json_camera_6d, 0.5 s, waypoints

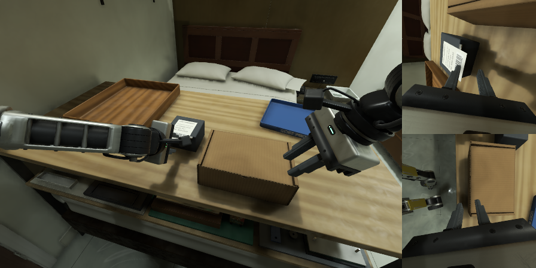R 192 61 358, -36 57 74, 6 -77 63, 28. L -91 30 564, 23 8 97, -20 98 -3, 38. Base. Head 2 39. Camera 1292, 0 -78 -62
{"right": {"position": [0.192, 0.061, 0.358], "rotation": [-0.931, -0.273, -0.242, 0.064, -0.775, 0.629], "gripper": 0.028}, "left": {"position": [-0.091, 0.030, 0.564], "rotation": [0.953, 0.188, -0.238, -0.201, 0.979, -0.031], "gripper": 0.038}, "base": [0.000, 0.000, 0.000], "head": [0.026, 0.673]}

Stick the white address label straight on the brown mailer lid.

{"right": {"position": [0.191, 0.061, 0.359], "rotation": [-0.931, -0.276, -0.238, 0.067, -0.772, 0.632], "gripper": 0.028}, "left": {"position": [-0.080, 0.007, 0.588], "rotation": [0.950, 0.193, -0.244, -0.207, 0.978, -0.031], "gripper": 0.022}, "base": [0.000, 0.000, 0.000], "head": [0.028, 0.673]}
